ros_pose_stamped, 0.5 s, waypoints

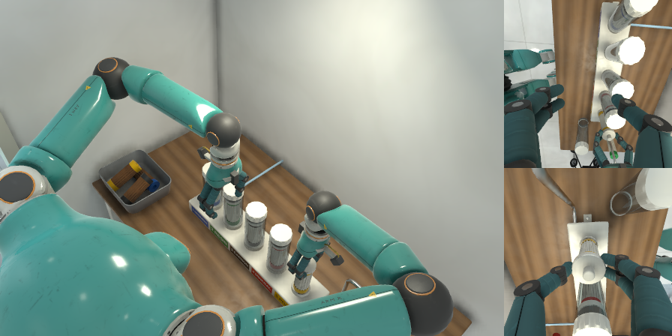R 411 -218 172, 0 1 -100, -98 20 0, 39, tips 0 -28 145, 12 26 145, -12 28 146. L 366 9 292, 1 1 -100, 98 -19 1, 70, tips 0 44 146, 12 -43 147, -12 -43 146. Base. Camera -143 -412 1128, 56 38 -73, 60 -80 4
right_pose: {position: {x: 0.4111, y: -0.2183, z: 0.1715}, orientation: {x: -0.633, y: 0.774, z: 0.004, w: 0.005}}
right_gripper: {position: 0.0385}
right_thumb: {thumb_x: 0.0000, thumb_y: -0.0284, thumb_z: 0.1450}
right_index: {index_x: 0.0115, index_y: 0.0260, index_z: 0.1452}
right_middle: {middle_x: -0.0115, middle_y: 0.0284, middle_z: 0.1456}
left_pose: {position: {x: 0.3655, y: 0.0092, z: 0.2917}, orientation: {x: 0.771, y: 0.636, z: 0.005, w: 0.001}}
left_gripper: {position: 0.0696}
left_thumb: {thumb_x: 0.0000, thumb_y: 0.0437, thumb_z: 0.1457}
left_index: {index_x: 0.0115, index_y: -0.0431, index_z: 0.1467}
left_middle: {middle_x: -0.0115, middle_y: -0.0428, middle_z: 0.1464}
base: {forward: 0.0000, left: 0.0000, turn_left: 0.000}

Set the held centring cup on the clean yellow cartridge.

right_pose: {position: {x: 0.4106, y: -0.2188, z: 0.1788}, orientation: {x: -0.633, y: 0.774, z: 0.006, w: 0.002}}
right_gripper: {position: 0.0450}
right_thumb: {thumb_x: 0.0000, thumb_y: -0.0327, thumb_z: 0.1451}
right_index: {index_x: 0.0115, index_y: 0.0294, index_z: 0.1454}
right_middle: {middle_x: -0.0115, middle_y: 0.0326, middle_z: 0.1460}
left_pose: {position: {x: 0.3661, y: 0.0085, z: 0.2916}, orientation: {x: 0.773, y: 0.634, z: 0.004, w: 0.001}}
left_gripper: {position: 0.0702}
left_thumb: {thumb_x: 0.0000, thumb_y: 0.0441, thumb_z: 0.1457}
left_index: {index_x: 0.0115, index_y: -0.0434, index_z: 0.1467}
left_middle: {middle_x: -0.0115, middle_y: -0.0426, middle_z: 0.1463}
base: {forward: 0.0005, left: -0.0003, turn_left: 0.000}
